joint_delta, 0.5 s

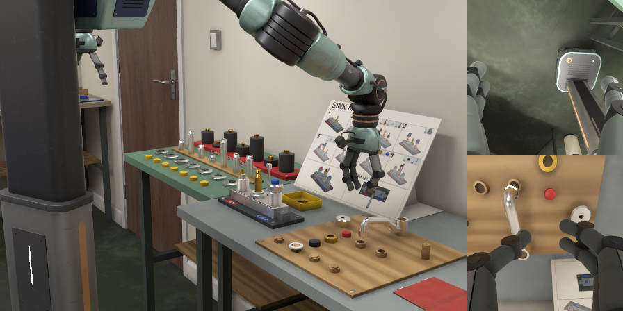R joints -16 57 79 61 -68 -73, 332 -584 126, 0 0 -100, 46 89 0, 32, tips 0 -25 146, 12 24 147, -12 24 147. L joints -43 141 118 -69 30 -52, 411 361 322, 0 0 -100, 0 -100 0, 126, tips 0 75 145, 12 -74 147, -12 -74 147. Torso joints 944. Base. Camera -973 -981 531, 84 48 -24, 50 -87 0

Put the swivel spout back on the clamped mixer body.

R572467332504524355501t500500500i500500500m500500501 L500499500499500501500 B500500500
